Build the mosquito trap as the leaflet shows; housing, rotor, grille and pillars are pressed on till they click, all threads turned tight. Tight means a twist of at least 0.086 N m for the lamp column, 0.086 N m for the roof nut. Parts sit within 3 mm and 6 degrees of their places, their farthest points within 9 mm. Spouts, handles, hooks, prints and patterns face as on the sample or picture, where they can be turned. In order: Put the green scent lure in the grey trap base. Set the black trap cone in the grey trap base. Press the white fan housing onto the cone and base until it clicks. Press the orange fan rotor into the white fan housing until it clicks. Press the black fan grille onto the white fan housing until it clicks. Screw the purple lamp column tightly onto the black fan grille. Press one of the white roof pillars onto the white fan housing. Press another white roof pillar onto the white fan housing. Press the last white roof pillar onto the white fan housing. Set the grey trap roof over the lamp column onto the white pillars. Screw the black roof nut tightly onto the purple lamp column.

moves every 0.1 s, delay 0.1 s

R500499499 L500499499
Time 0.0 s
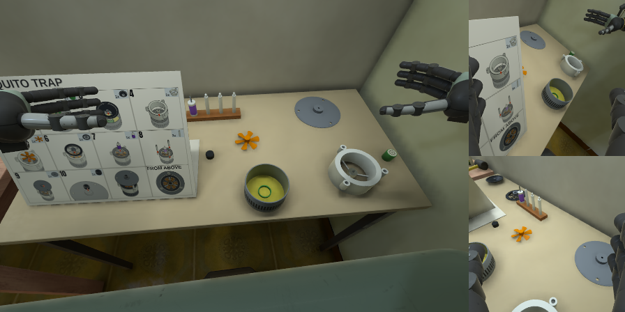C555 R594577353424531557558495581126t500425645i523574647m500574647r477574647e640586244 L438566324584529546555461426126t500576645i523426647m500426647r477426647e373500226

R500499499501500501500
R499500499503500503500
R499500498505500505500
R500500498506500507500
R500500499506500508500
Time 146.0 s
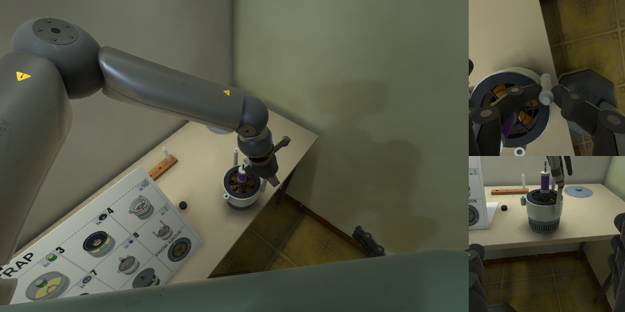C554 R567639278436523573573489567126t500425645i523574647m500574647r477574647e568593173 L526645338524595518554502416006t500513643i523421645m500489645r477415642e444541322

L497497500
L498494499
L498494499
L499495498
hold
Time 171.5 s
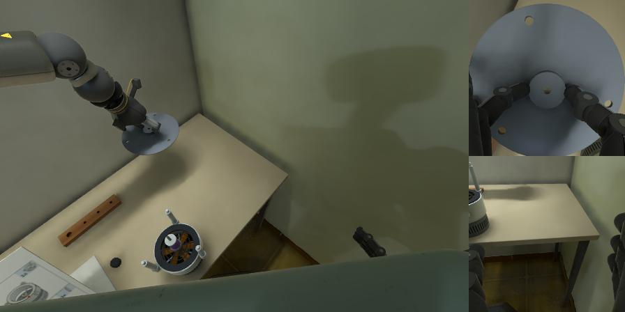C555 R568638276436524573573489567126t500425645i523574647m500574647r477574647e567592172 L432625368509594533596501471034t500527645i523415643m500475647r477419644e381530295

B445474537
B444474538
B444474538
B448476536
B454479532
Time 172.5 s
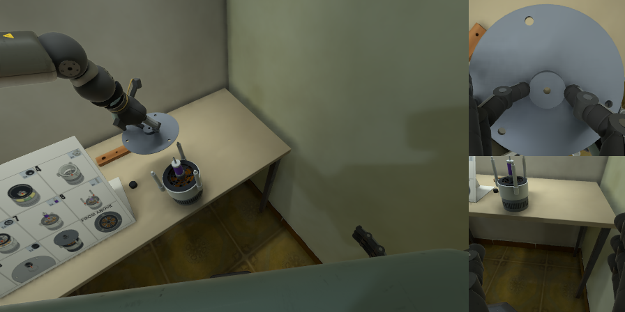C554 R567639278436523573573489567126t500425645i523574647m500574647r477574647e568593173 L431625370509594534596502471034t500527645i523415643m500475647r477419644e381531294

hold
hold
hold
hold
hold
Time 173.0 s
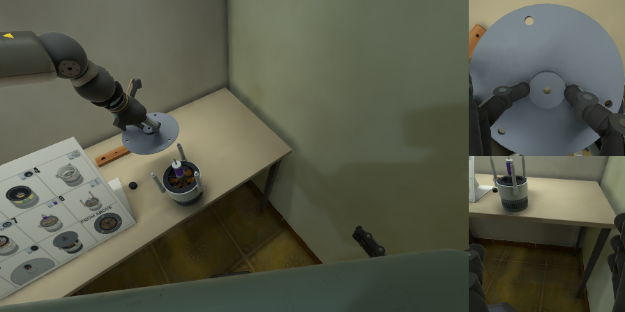C555 R567639277436523573573489567126t500425645i523574647m500574647r477574647e569592171 L432625369509594533596501471034t500527645i523415643m500475647r477419644e381531292

hold
hold
hold
L505499493
L512498486
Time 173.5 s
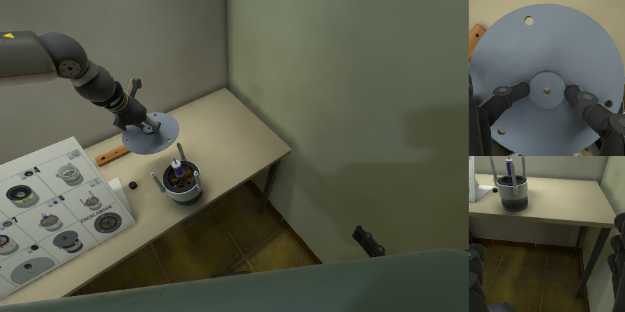C555 R567639277436523573573489567126t500425645i523574647m500574647r477574647e569592171 L433625367509594533596501471034t500527645i523415643m500475647r477419644e382531292

L518498479
L523498475
L525499473
L525500473
L525500473500499500500
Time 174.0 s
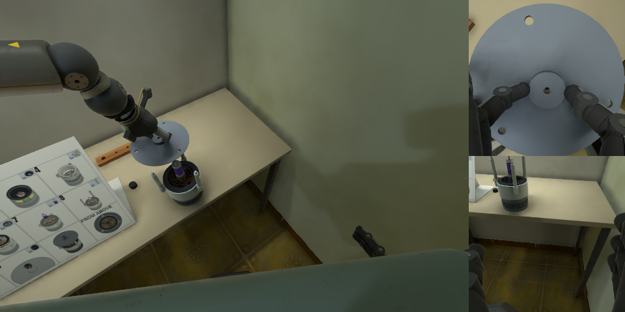C555 R567639277436523573573489567126t500425645i523574647m500574647r477574647e569592171 L445625355509594534596502471034t500527645i523415643m500475647r477419644e382530293

L524499474
L520501477
L515503483e507497506
L509506491
L503508496
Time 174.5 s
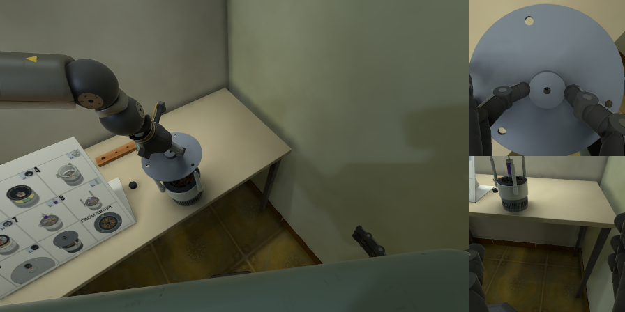C554 R567639277436523573573489567126t500425645i523574647m500574647r477574647e569593172 L454627346508594534596502472034t500527645i523415643m500475647r477419644e386529297

L500509498
L500507499
hold
L499505497
hold
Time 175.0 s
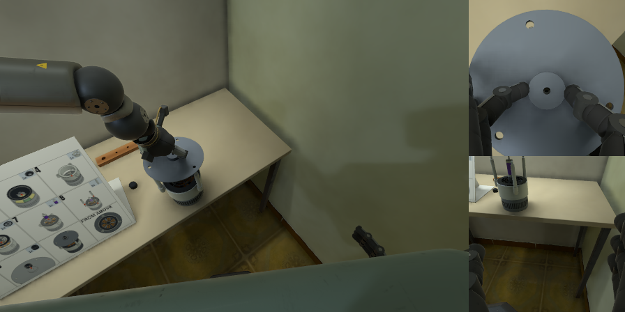C554 R567639277436523573573489567126t500425645i523574647m500574647r477574647e569593172 L454629347508594534596502472034t500527645i523415643m500475647r477419644e386531298

hold
L499499497
L498493498
L497489501
L495488504
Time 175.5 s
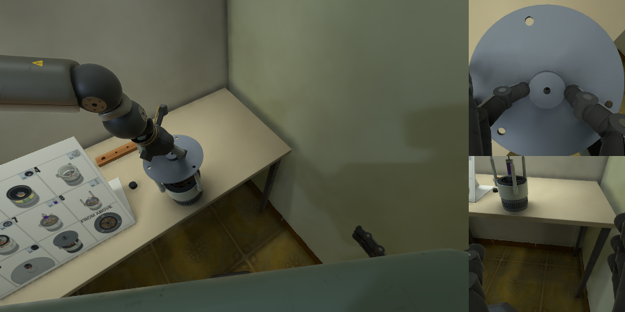C555 R567639277436523573573489567126t500425645i523574647m500574647r477574647e569593171 L453627346508594533596501472034t500527645i523415643m500475647r477419644e386529296

L489492510
L484496516
L480498521
L478499522
L478499522
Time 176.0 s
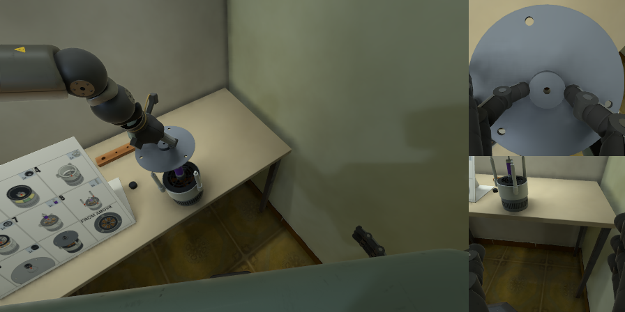C555 R567639277436523573573489567126t500425645i523574647m500574647r477574647e569593172 L444625356508594533596501472034t500527645i523415643m500475647r477419644e382530293

L479499521e497500497
L479499521e499498498
L480498521500501500500e499501499
L483499517
L488499512
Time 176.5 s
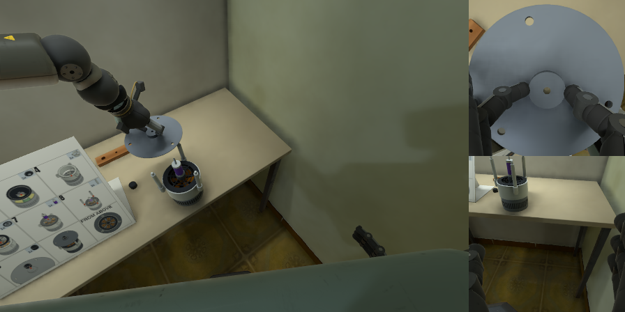C555 R567639277436523573573489567126t500425645i523574647m500574647r477574647e569592171 L433625368509594533596501471034t500527645i523415643m500475647r477419644e381531292

L494499506
hold
hold
hold
hold
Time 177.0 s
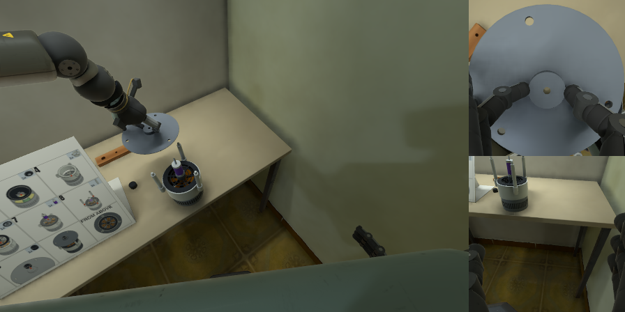C555 R567639277436523573573489567126t500425645i523574647m500574647r477574647e569592171 L432625369509594533596501471034t500527645i523415643m500475647r477419644e381531292

L505499493
L511499487501500500500
L518498480
L523498475
L525499473
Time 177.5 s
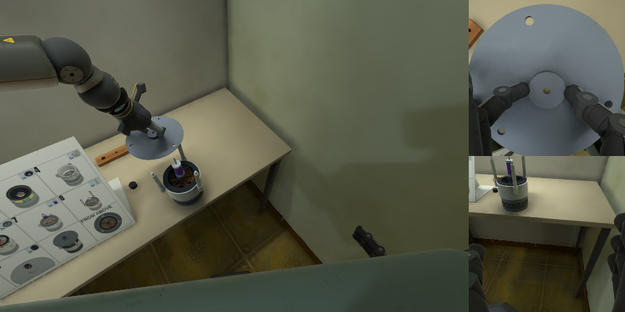C555 R567639277436523573573489567126t500425645i523574647m500574647r477574647e569592171 L440625360509594534596501471034t500527645i523415643m500475647r477419644e381530292

L526499472500499500500
L525499472
L524499473501500500500e508494506
L520501478
L515503483
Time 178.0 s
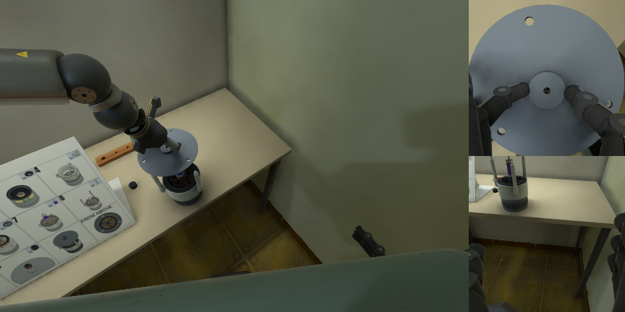C554 R567639277436523573573489567126t500425645i523574647m500574647r477574647e569593172 L452626348508593535596502472034t500527645i523415643m500475647r477419644e385529295

L508506490
L503508496
L501509498
L500507499
L500504499
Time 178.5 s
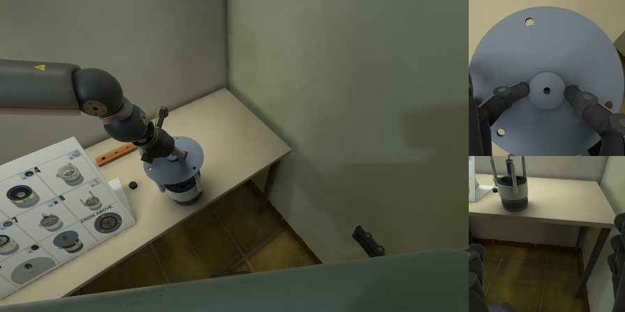C555 R567639277436523573573489567126t500425645i523574647m500574647r477574647e569593171 L454630346508593535596502472034t500527645i523415643m500475647r477419644e386531297

L500500499
hold
hold
L500504499
L500509499
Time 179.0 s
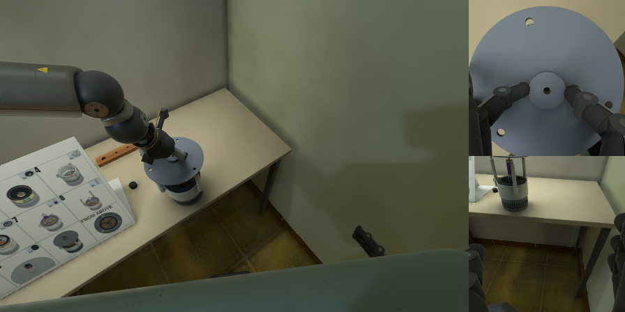C554 R567639277436523573573489567126t500425645i523574647m500574647r477574647e569593172 L454631346508593535596502472034t500527645i523415643m500475647r477419644e386532297

L500510499
L501508499
L501507499
L500506499
L500503499
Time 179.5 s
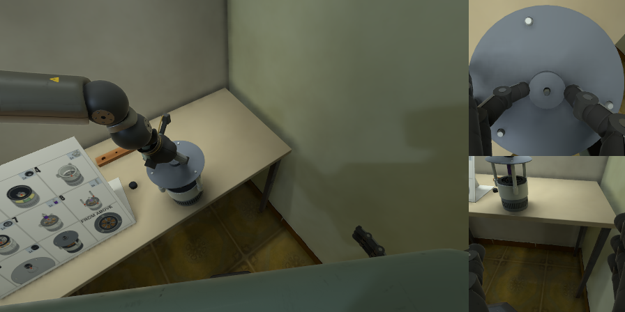C554 R567639277436523573573489567126t500425645i523574647m500574647r477574647e569593172 L454636346508593535596502472034t500527645i523415643m500475647r477419644e386535298

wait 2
L500501499t500494499i500498499m500509498
Lt500501500i500499500m500501500
Lm500499500
Lt500501500
Lt500501500i500501500m500499500
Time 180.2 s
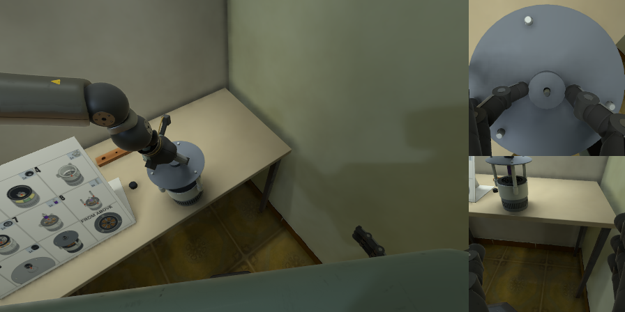C554 R567639277436523573573489567126t500425645i523574647m500574647r477574647e569593172 L454637346509593535596502472038t500528645i523415643m500473647r477419644e386535299

L500498499t500501500i500499500m500499500r500499499
L500492499t500505500i500497498m500495500r500495497
L501486499500499500500t500503500i500491495m500498500r500490494
L501487499500495500500i500490494m500498500r500488493
L500492500499489500500i500489492r500488492e510489505
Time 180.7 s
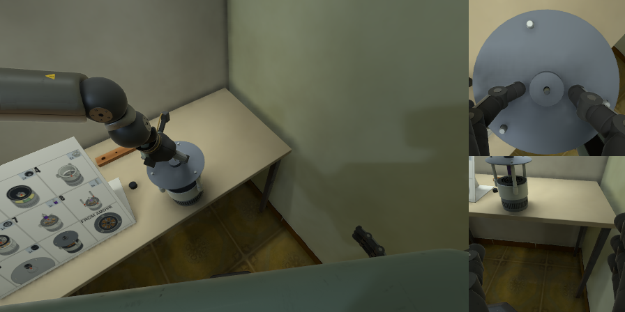C554 R567639277436523573573489567126t500425645i523574647m500574647r477574647e569593172 L454633346508593535597502475044t500532645i523409639m500470647r477411640e387533298

L498494502497479500500i500491493r500489492e518490511
L496494505496470501500i500496496r500491493
L495494508496464501500i500496497r500493495
L493495510496460500500i500496497
L491495511496459499500r500498498e524494513
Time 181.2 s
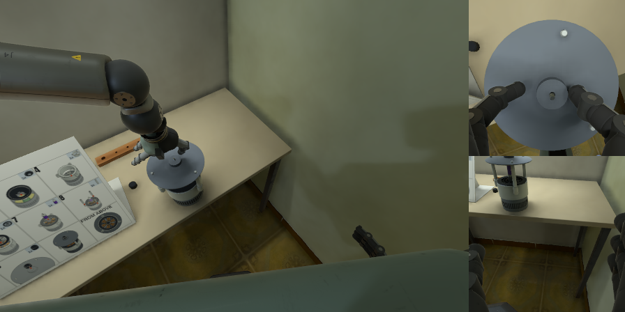C555 R567639277436523573573489567126t500425645i523574647m500574647r477574647e568592171 L451630349489596527595501532044t500532645i523403634m500470647r477398630e398529306

L488495511496459498500i500496496e523488509
L487495512496458498500i500496497r500498498e522485507
L487496513497458497500r500496497e517492506
L487496514498459497500e510501505
L486498513498459496500r500498498e508501504
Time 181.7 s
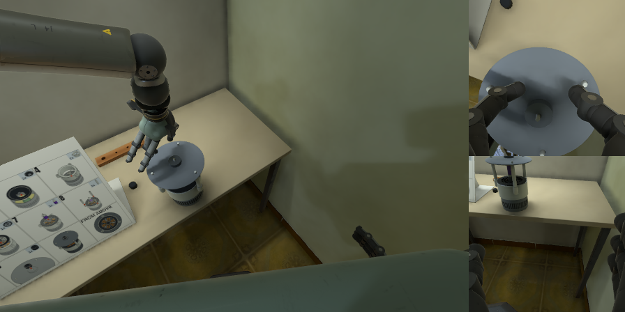C555 R567639277436523573573489567126t500425645i523574647m500574647r477574647e568592171 L444628356480598508544502590044t500532645i523398630m500470647r477398630e407525309

L484498514499459496500e505502503
L483497514500459496500e500506502
L483499513500459496500
L483500514501460495500e495510501
L482501514502460496500e495505499
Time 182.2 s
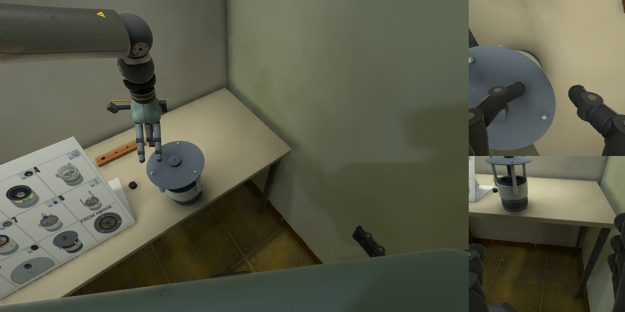C555 R567639277436523573573489567126t500425645i523574647m500574647r477574647e569592171 L434627365490599494461502592044t500532645i523398629m500470647r477398629e407529310

L481501514503459496500
L481503513503459497500
L480505513503459497500
L480506514504459498500
L479507513505459498500
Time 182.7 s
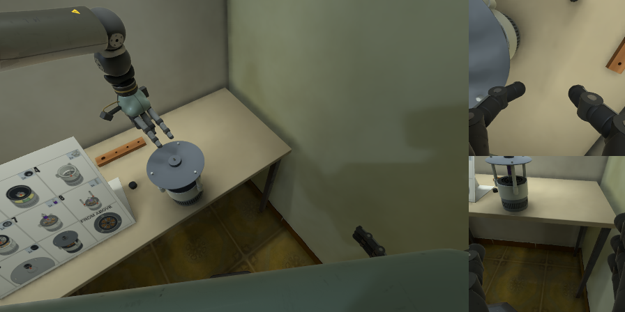C555 R567639277436523573573489567126t500425645i523574647m500574647r477574647e569592171 L425630372500600496411502545044t500532645i523398629m500470647r477398629e402536309

L479509511505459499500
L478512510505459500500
L478515509505460500500e490514496
L479518507505459501500
L479522504505459502500
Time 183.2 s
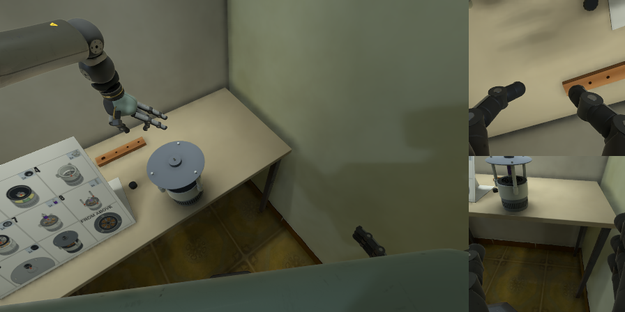C555 R567639277436523573573489567126t500425645i523574647m500574647r477574647e569592171 L413637378500600505405502469044t500532645i523398629m500470647r477398629e395544307

L480525501505459502500
L481528495504459503500
L483530489503458504500
L486533483503458504500e495520495
L490534477503460504500
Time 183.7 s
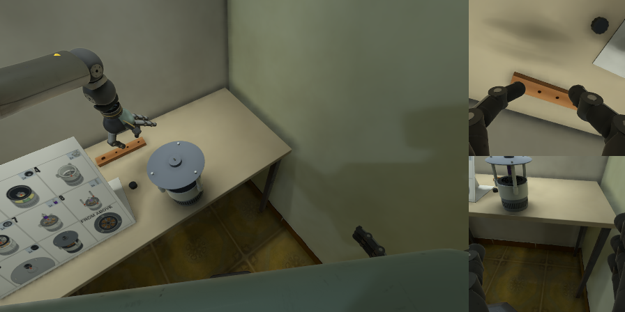C555 R567639277436523573573489567126t500425645i523574647m500574647r477574647e569592171 L403654375489599508455502411044t500532645i523398629m500470647r477398629e392556304

L494536470501460505500
L498535465501461505500
L502531464501466504500
L503528465500472503500
L504521472499481502500
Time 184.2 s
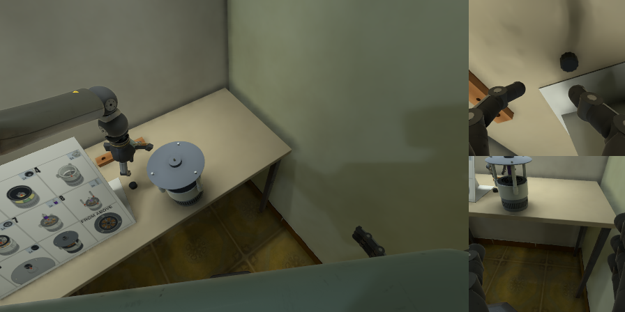C555 R567639277436523573573489567126t500425645i523574647m500574647r477574647e569593171 L401673357479598498520502402044t500532645i523398629m500470647r477398629e389569301

L504512481499489501500
L502505491500494501500
Le500499500
L501499499
hold
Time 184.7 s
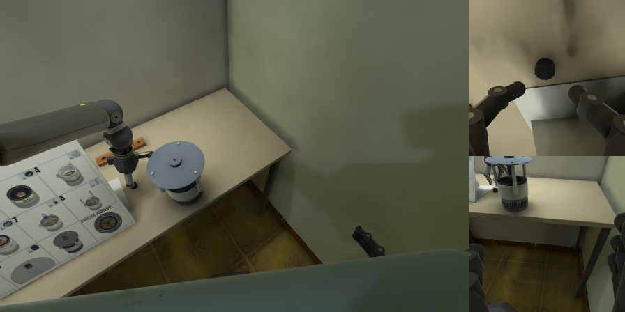C555 R567639277436523573573489567126t500425645i523574647m500574647r477574647e569592171 L402676353478597495531502405044t500532645i523398629m500470647r477398629e389571300

L500500499
L498504499
L497510499
L495516499500501500500
L494520499
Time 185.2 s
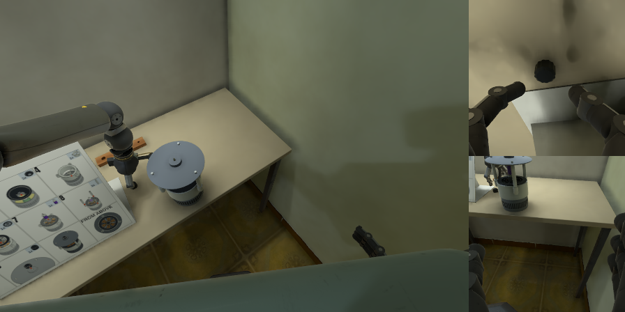C555 R567639277436523573573489567126t500425645i523574647m500574647r477574647e569592171 L401680353478597495530502405044t500532645i523398629m500470647r477398629e390573300

L495518499
L496515498t500498500m500502500
L497512498t500495500m500506500
L498510499
L499505499t500495500m500506500
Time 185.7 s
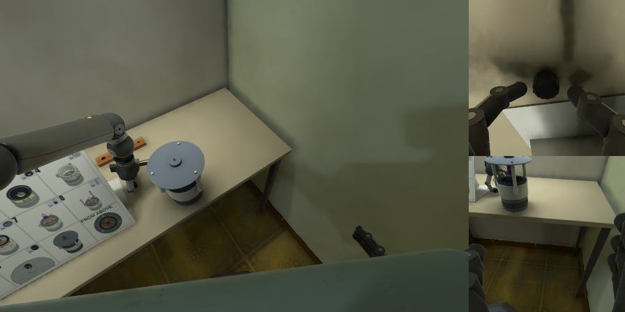C555 R567639277436523573573489567126t500425645i523574647m500574647r477574647e569592171 L399689352478597495530502405037t500529645i523398629m500474647r477398629e392578300

Lt500495500m500506500
Lt500495500m500506500
Lt500495500m500506500
Lt500495500m500506500
Lt500498500m500504499
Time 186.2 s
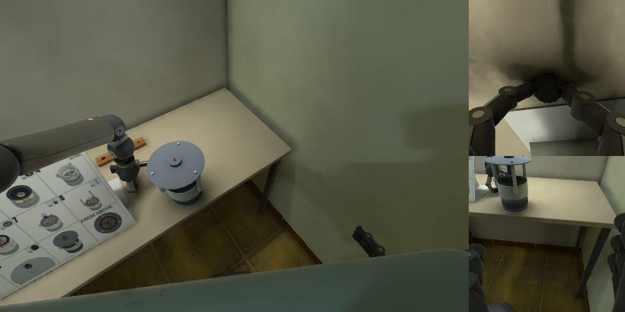C555 R567639277436523573573489567126t500425645i523574647m500574647r477574647e569592171 L399689352478597495530502405025t500523645i523398629m500480648r477398629e392578300

L500494500t500495498i500503502m500510496r500503503
L500488500t500491496i500506505m500515493r500506505
L500483499t500489496i500506505m500516493r500506505e495488501
L500481498t500488496i500506505m500516494r500506505
L500482499i500506505r500506505
L501486499i500507505r500506505
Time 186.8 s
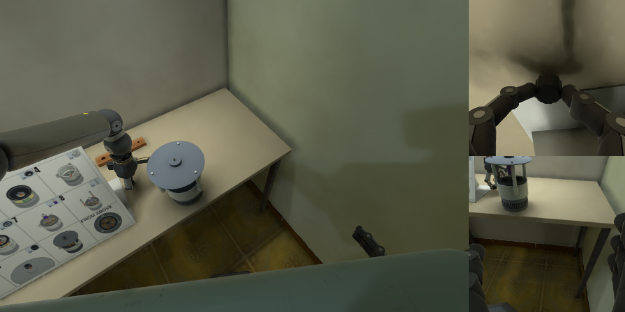C555 R567639277436523573573489567126t500425645i523574647m500574647r477574647e569592171 L398681352478597495530502405023t500523645i523405636m500482646r477404635e389573299

L500491499i500507504r500507505
Li500507504
Li500507504
L501500499i500507504r500502501
Li500507504r500502501
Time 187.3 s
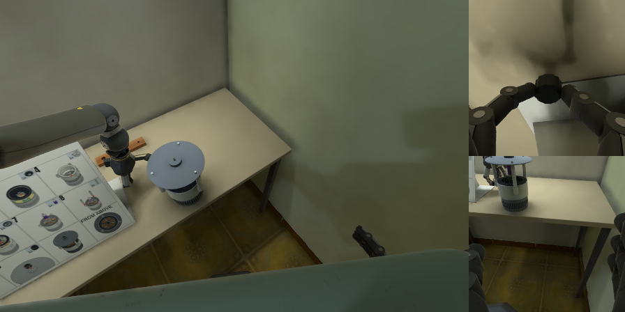C555 R567639277436523573573489567126t500425645i523574647m500574647r477574647e569592171 L398679352478597495530502405023t500523645i523415641m500482646r477411640e389572299

hold
L500494499500501500500i500504502r500503502
L500486499500502500500
L501475499500503500500
L502463500500506500500e491472498
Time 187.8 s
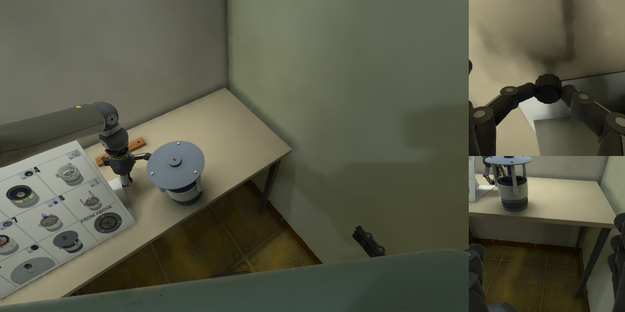C555 R567639277436523573573489567126t500425645i523574647m500574647r477574647e569592171 L398675352478597495528502404023t500523645i523421645m500482646r477414642e387569298

L503453500500509500500e493456502
L506448499500511500500i500501500r500499499e494451501
L513448497500512500500e496454498
L519450496500513500500e501458499
L527454497499514500500r500502501e509457503
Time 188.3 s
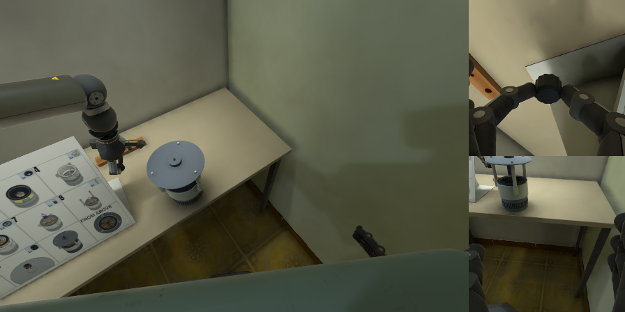C555 R567639277436523573573489567126t500425645i523574647m500574647r477574647e569592171 L403650352478597501509503400023t500523645i523422645m500482646r477415642e384545298

L535461496499515500500e514465506
L543466496500515500500e519467508
L548474494500515500500r500503501e523474511
L550480494499514500500e527477513
L551484494499513500500e531478514
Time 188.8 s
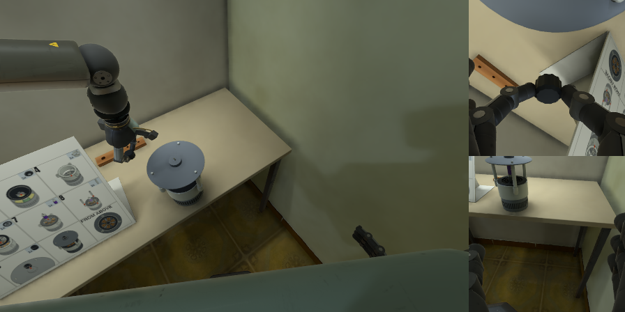C555 R567639277436523573573489567126t500425645i523574647m500574647r477574647e569592171 L424631350478597507480502402023t500523645i523422645m500482646r477418643e394528302

L551488494500511500500r500503501e533484515
L549492494500509500500e530492514
L540495496500507499500e525497512
L529498497500505499500
L516499497
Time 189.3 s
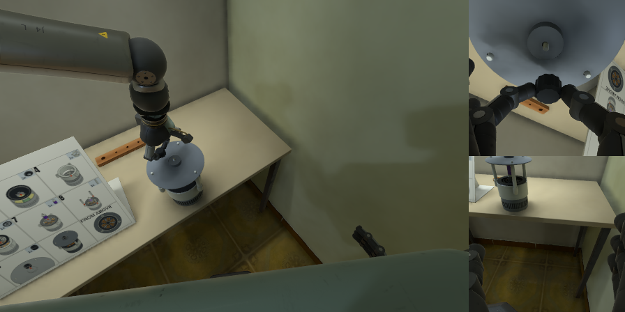C555 R567639277436523573573489567126t500425645i523574647m500574647r477574647e568593171 L450627348480597510463502407023t500523645i523422645m500482646r477421644e409523309

L505499498
hold
hold
hold
hold
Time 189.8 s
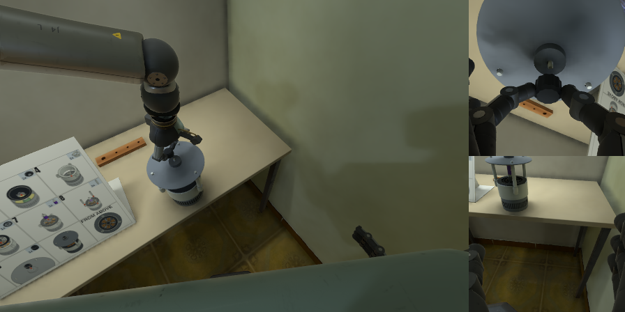C555 R567639277436523573573489567126t500425645i523574647m500574647r477574647e569593171 L452627348480597510462502407023t500523645i523422645m500482646r477421644e410523310

hold
hold
L499500499
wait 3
L504500496
L508502494
L507505495
L504508497
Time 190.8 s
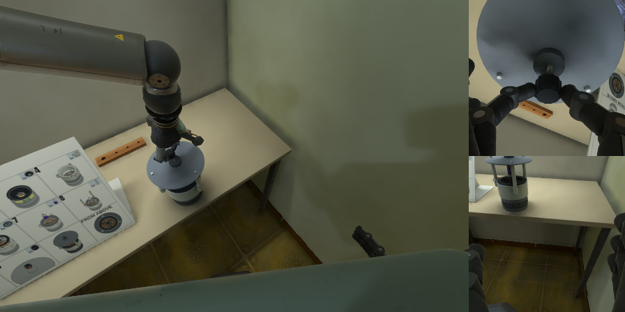C555 R567639277436523573573489567126t500425645i523574647m500574647r477574647e569593171 L454628347480597510462502407023t500523645i523422645m500482646r477421644e411524311

L501508498
L500507499
L499505499
L499504498
L500502498
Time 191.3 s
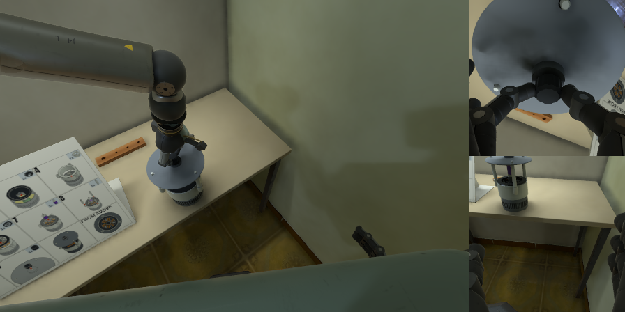C555 R567639277436523573573489567126t500425645i523574647m500574647r477574647e569593171 L455632346480597510462502407023t500523645i523422645m500482646r477421644e412527312

hold
hold
L499501499500510500500t500487496m500518494r500501501
L499501498500521500500t500486495m500520492e495495496
L499500498500530500500
